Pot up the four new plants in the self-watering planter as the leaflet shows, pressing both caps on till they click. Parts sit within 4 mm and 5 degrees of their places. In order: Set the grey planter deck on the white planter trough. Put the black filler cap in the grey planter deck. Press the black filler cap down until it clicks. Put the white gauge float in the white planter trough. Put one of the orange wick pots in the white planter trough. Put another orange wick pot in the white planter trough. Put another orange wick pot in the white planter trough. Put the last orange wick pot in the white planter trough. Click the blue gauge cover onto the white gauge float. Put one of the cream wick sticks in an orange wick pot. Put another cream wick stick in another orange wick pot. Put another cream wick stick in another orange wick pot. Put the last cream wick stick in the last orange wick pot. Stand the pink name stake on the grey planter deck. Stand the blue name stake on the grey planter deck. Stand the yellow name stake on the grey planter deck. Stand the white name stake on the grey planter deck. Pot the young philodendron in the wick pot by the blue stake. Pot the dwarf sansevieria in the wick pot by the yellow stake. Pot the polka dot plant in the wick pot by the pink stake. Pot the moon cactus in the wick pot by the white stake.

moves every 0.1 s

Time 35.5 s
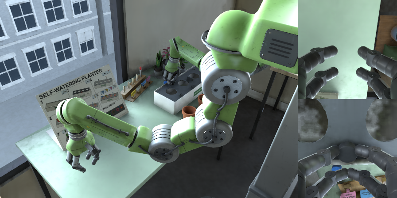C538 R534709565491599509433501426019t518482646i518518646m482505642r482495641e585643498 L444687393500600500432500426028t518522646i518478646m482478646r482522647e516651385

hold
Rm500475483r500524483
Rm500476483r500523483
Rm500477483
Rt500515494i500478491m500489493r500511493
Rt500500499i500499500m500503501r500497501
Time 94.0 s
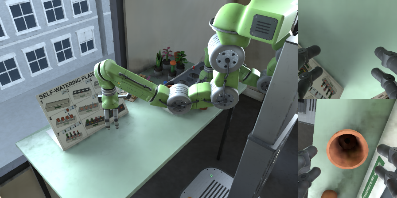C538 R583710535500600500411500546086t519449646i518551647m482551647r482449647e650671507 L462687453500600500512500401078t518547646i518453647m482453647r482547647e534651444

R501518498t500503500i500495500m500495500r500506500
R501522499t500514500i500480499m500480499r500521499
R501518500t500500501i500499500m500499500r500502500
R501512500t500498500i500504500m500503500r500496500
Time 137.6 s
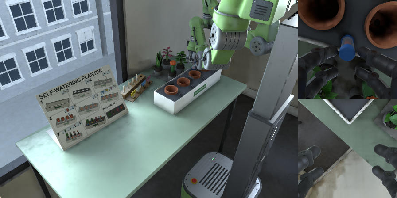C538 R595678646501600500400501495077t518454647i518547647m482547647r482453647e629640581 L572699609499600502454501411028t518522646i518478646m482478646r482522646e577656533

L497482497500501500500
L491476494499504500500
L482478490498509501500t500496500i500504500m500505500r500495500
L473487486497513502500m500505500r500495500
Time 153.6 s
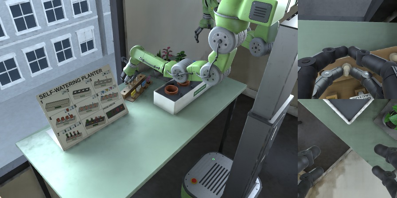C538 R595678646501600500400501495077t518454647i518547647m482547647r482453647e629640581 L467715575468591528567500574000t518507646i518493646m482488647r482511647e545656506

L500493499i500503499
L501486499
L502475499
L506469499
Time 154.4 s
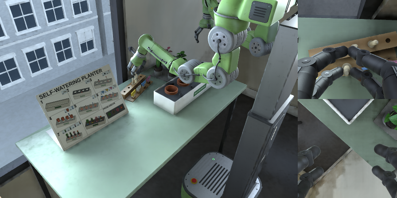C538 R595678646501600500400501495077t518454647i518547647m482547647r482453647e629640581 L481697574468590529567500574000t518507646i518494646m482488647r482511647e553654502

L552486496e529501485
L553487496
L552487496
L552488496499501499500
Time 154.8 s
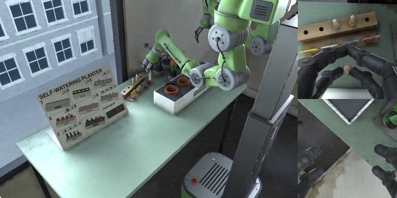C538 R595678646501600500400501495077t518454647i518547647m482547647r482453647e629640581 L503690572468590529567500574000t518507646i518494646m482488647r482511647e565655495

L553488497
L552488497
L552488496
L553488496
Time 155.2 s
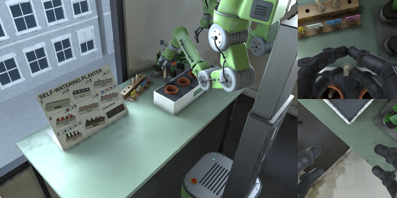C538 R595678646501600500400501495077t518454647i518547647m482547647r482453647e629640581 L526685571468590529568501574000t518507646i518494646m482488647r482511647e574655487

L553488496
L552490496
L547496496e506502492
L540501497e504504494
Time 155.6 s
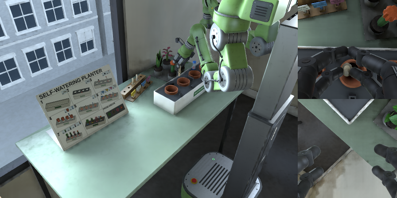C538 R596678646501600500400501495077t518454647i518547647m482547647r482453647e629640581 L547682569468590529568501574000t518507646i518494646m482488647r482511647e578654481

Re500499500 L526508497e502505496
L512511498
L504507499
L501502499
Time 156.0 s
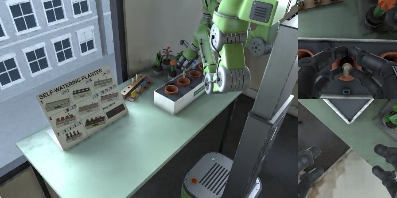C538 R595678646501600500400501495077t518454647i518547647m482547647r482453647e629640581 L552685569468591528568501574000t518507646i518494646m482488647r482511647e579656480

hold
hold
L501504498499500500500
L502510498499500501500
L502519499
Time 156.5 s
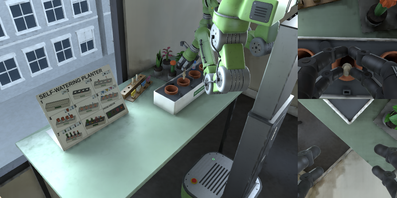C538 R595678646501600500400501495077t518454647i518547647m482547647r482453647e629640581 L552688569468591527568502574000t518507646i518494646m482488647r482511647e579657480

L501527499
L500531498500500500500
L500530498
L500525499
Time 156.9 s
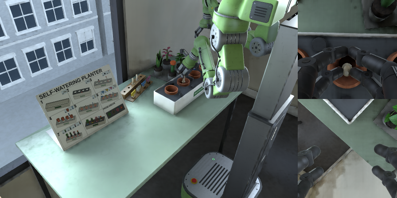C538 R595678646501600500400501495077t518454647i518547647m482547647r482453647e629640581 L552700569468591527568502574000t518507646i518494646m482488647r482511647e579662477

L501520499
L501514498
L500509498
L500505499t500501500i500500499m500504498r500496498
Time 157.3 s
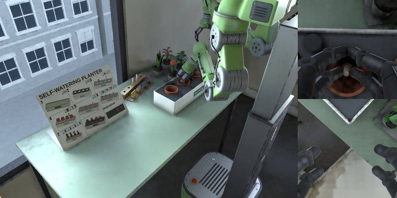C538 R595678646501600500400501495077t518454647i518547647m482547647r482453647e629640581 L552707569468591527568502574000t518507646i518494646m482488647r482511647e579664476

Lt500506500i500494500m500500499r500501499
Lt500509501i500491501m500497499r500505500
Li500491501m500496499r500505500
Lr500505500
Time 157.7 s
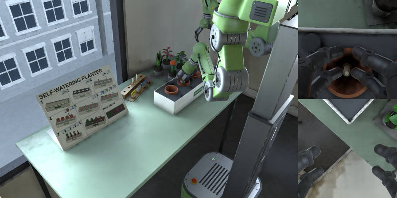C538 R595678646501600500400501495077t518454647i518547647m482547647r482453647e629640581 L552708569468591527568502574013t518515647i518486646m482485646r482514646e579664476

Lm500498500r500504500
Lr500504501
Lm500499501r500504501
Lr500504501
Lr500504501
hold
Lm500498501
R501499499 L501499499
R505501500500501500500 L501493499r500504502
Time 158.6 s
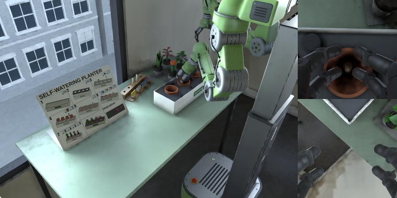C538 R595678646501600500400501495077t518454647i518547647m482547647r482453647e629640581 L552708569468591527568502574017t518516647i518483646m482484647r482516646e579664476

R510503501500503500500 L500486499
R520505504500505500500 L495477500m500500499r500499500
R529508507500508500500 L489472502t500503500i500498500m500498499r500500499
R536511509500510500500 L475478504
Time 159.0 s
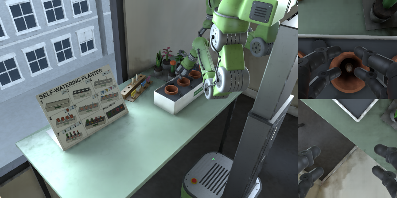C538 R604680648501600500400501503077t518454647i518547647m482547647r482453647e632642580 L550699569468591527568502574018t518517647i518483646m482483647r482518647e579661478

R539511510500511500500 L462487507
R537511509500510500500 L453494509i500499500
R531510508501508499500 L449499510
R522507505501506499500e507501499 L447501510501500500500
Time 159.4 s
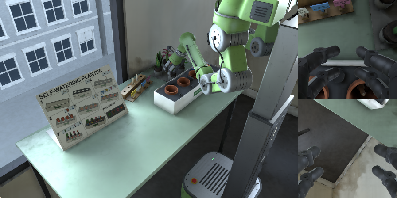C538 R619685652500600500402500518077t518454647i518547647m482547647r482453647e638646581 L531696574468591527568502574022t518519647i518481646m482481646r482519647e575660487

R513503502500504499500e504498499 L447501510
R506500500e502500501 L447501509e489498513
L446501509e476495524
L446501510500499500500
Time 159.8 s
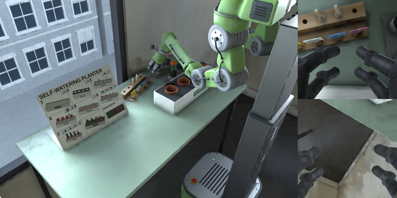C538 R623686653501600500402501521077t518454647i518547647m482547647r482453647e639646581 L507696579469591527568501574022t518519647i518481646m482481646r482519647e566658497

L447501510501499500500
L448502510
R501499498 L449504510
R501499498 L454507508
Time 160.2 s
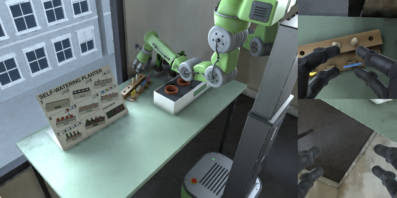C538 R623686653501600500402501521077t518454647i518547647m482547647r482453647e639646581 L484698584469591527567500574022t518519647i518481646m482481646r482519647e552653508

L462511506
L478514504
L491513502
L499508500
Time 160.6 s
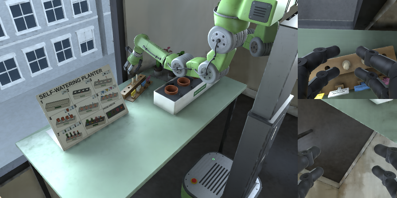C538 R623686653501600500402501521077t518454647i518547647m482547647r482453647e639646581 L472704586469591527567500574022t518519647i518481646m482481646r482519647e545652512

L501502499
hold
L500499499501500500500
hold
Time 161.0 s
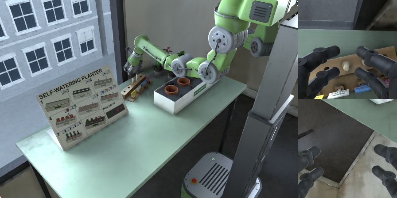C538 R623686653501600500402501521077t518454647i518547647m482547647r482453647e639646581 L473704586469591528567500574022t518519647i518481646m482481646r482519647e545652512

hold
hold
hold
L501505498t500497499i500502499m500502499r500497499
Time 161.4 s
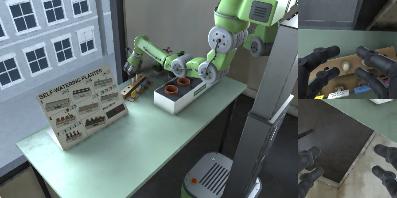C538 R623686653501600500402501521077t518454647i518547647m482547647r482453647e639646581 L472704586469591528567500574022t518519647i518481646m482481646r482519647e545652512

L501511498t500494498i500507498m500507498r500492498
L501518498t500498500i500501500m500501500r500498500
L500520498t500497499i500505499m500505499r500495498
L500517498t500502501i500497501m500498501r500503501
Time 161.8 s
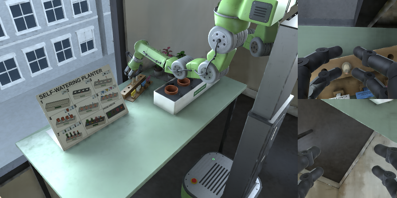C538 R623686653501600500402501521077t518454647i518547647m482547647r482453647e639646581 L473712586469591528567500574013t518515646i518486645m482485645r482514645e545654512

L501511499m500498501
L501506498
hold
Lt500501500
Lt500497500i500502500m500502500r500497500
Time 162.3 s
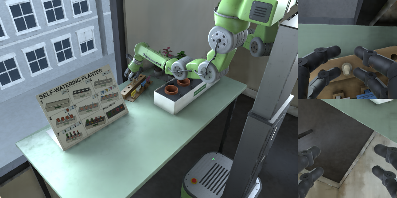C538 R623686653501600500402501521077t518454647i518547647m482547647r482453647e639646581 L473715586469591528567500574019t518517647i518483646m482483646r482517646e546655512

Lt500495500i500504500m500504500r500495500
Lt500495500m500504500
Lt500495500i500504500m500504500r500495500
Lt500495500i500504500m500504500r500495500
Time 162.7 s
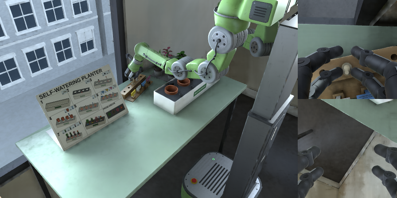C538 R623686653501600500402501521077t518454647i518547647m482547647r482453647e639646581 L473715586469591528567500574009t518511647i518486646m482486646r482513647e546655512

Lt500495500i500504500m500500501r500499500
Lt500495500i500504501m500499500
Lt500496500i500504500m500500499r500500499
Li500505500
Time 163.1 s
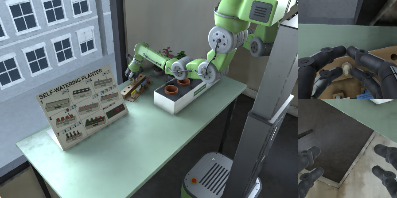C538 R623686653501600500402501521077t518454647i518547647m482547647r482453647e639646581 L473715586469591528567500574000t518505647i518491647m482486647r482512647e546655512

Li500502499m500503499r500497499
Lt500496498i500506497m500508498r500492498
Li500505497m500506498r500494498
Lt500497498
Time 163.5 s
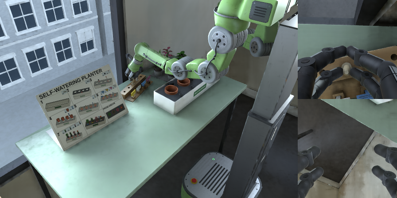C538 R623686653501600500402501521077t518454647i518547647m482547647r482453647e639646581 L473715586469591528567500574000t518504646i518492646m482487647r482511647e546655512

L501498499
L500493499
L500485499
L502475499
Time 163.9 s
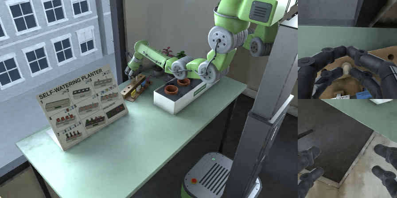C538 R623686653501600500402501521077t518454647i518547647m482547647r482453647e639646581 L473710585469591528567500574000t518505646i518492646m482487646r482511647e546655511

L507468499
L518470500
L531477501i500504499
L543482502
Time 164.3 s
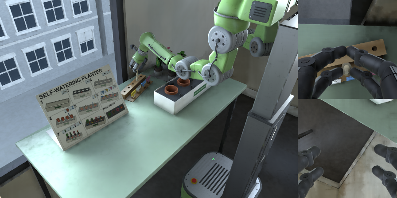C538 R623686653501600500402501521077t518454647i518547647m482547647r482453647e639646581 L482699586468590529567500574000t518505646i518492646m482487646r482511647e550653510

L550485502
L553487502i500504498
L554488503t500498499
L553489503
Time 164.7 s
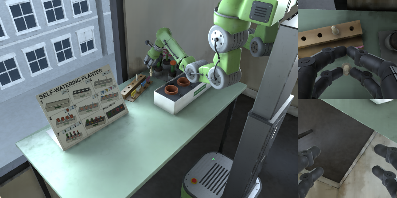C538 R623686653501600500402501521077t518454647i518547647m482547647r482453647e639646581 L505693587468590529567500574000t518505646i518492646m482487646r482511647e562656505

L553489502
L553489502
L554489502
L554489502499500500500
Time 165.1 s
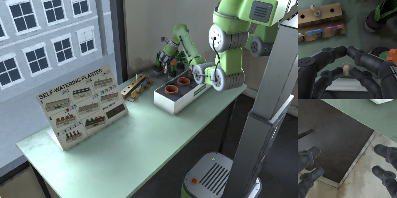C538 R623687653501600500402501521077t518454647i518547647m482547647r482453647e639646581 L528688588468590529567500574000t518505646i518492646m482487646r482511647e570656501

L554489502
L554488502
L554489502
L554489503
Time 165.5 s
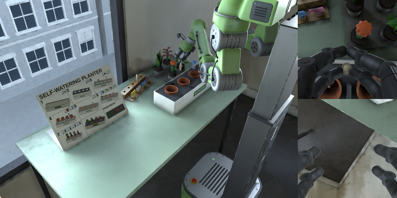C538 R623686653501600500402501521077t518454647i518547647m482547647r482453647e639646581 L552683590468590528567501574000t518505646i518492646m482487646r482511647e577655500

L552491502
L548496501
L541502501
L526508501
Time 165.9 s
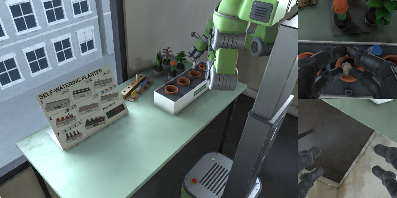C538 R623686653501600500402501521077t518454647i518547647m482547647r482453647e639646581 L571682591468590528567501574000t518505646i518492646m482487646r482511647e582653501

L512511499
L503508498
hold
hold
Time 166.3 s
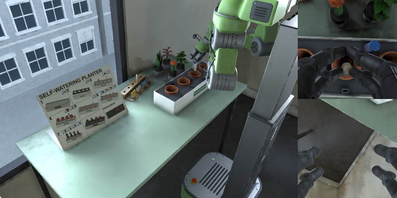C538 R623686653501600500402501521077t518454647i518547647m482547647r482453647e639646581 L572685591468591528567501574000t518505646i518492646m482487646r482511647e583654501

hold
L500505498
L500512498500500499500i500503498
L500520498
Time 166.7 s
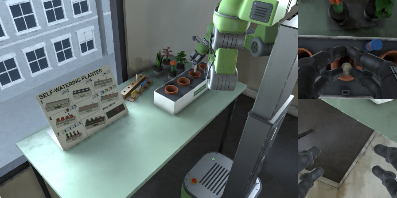C538 R623687653501600500402501521077t518454647i518547647m482547647r482453647e639646581 L573689591469591528567500574000t518505646i518492646m482487646r482511647e583656501

L500526499i500503499
L500530499
L500530498
L501525498
